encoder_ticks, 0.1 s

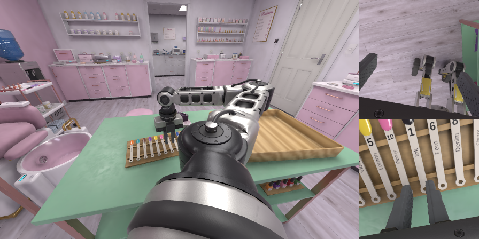R joints 85 119 -90 125 90 -86 65, 210 -481 67, 0 0 -100, -85 -52 0, 19. L joints 147 38 -126 79 -50 103 -149, 439 260 354, 0 0 -100, 0 -100 0, 110. Torso joints 273. Base. Head -76 31. Camera 62 -87 430, 21 -83 -52, -97 -25 0
3020,3403,1027,3473,3069,1071,2783,19,3720,2477,613,2943,1483,3217,355,110,273,0,0,2048,1187,2402

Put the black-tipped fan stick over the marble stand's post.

3018,3401,1021,3465,3066,1079,2777,19,3720,2477,613,2942,1483,3217,355,110,273,0,0,2048,1189,2401
